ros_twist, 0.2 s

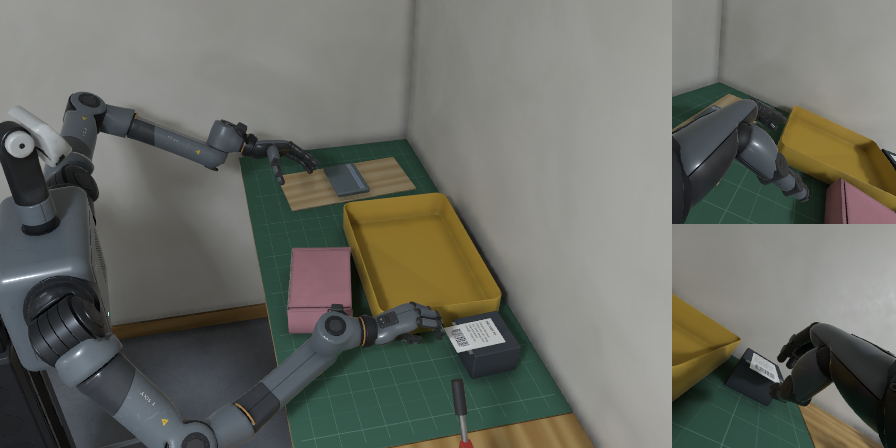R 757 -221 879, 70 -2 -72, 71 -9 69, 34, tips 17 21 124, 26 71 125, 6 71 125, -15 71 121. L 639 364 957, 38 -76 -53, -90 -43 -3, 96, tips 16 11 122, 29 -105 124, 6 -105 125, -18 -104 121. Base. Camera 266 -1124 1912, 25 77 -59, 95 -31 0

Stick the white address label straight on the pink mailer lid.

right_twist: {linear: {x: 0.048, y: -0.006, z: -0.011}, angular: {x: -0.17, y: -0.01, z: 0.08}}
right_gripper: {position: 0.029}
right_thumb: {thumb_x: 0.000, thumb_y: 0.002, thumb_z: 0.000}
right_index: {index_x: -0.002, index_y: -0.001, index_z: 0.000}
right_middle: {middle_x: 0.000, middle_y: -0.009, middle_z: 0.000}
right_ring: {ring_x: 0.000, ring_y: 0.000, ring_z: 0.000}
left_twist: {linear: {x: 0.011, y: 0.029, z: 0.008}, angular: {x: -0.08, y: 0.10, z: 0.10}}
left_gripper: {position: 0.096}
left_thumb: {thumb_x: 0.000, thumb_y: 0.000, thumb_z: 0.000}
left_index: {index_x: 0.000, index_y: 0.000, index_z: 0.000}
left_middle: {middle_x: 0.000, middle_y: 0.000, middle_z: 0.000}
left_ring: {ring_x: 0.000, ring_y: 0.000, ring_z: 0.000}
cmd_vel: {linear: {x: 0.000, y: 0.000}, angular: {z: 0.00}}
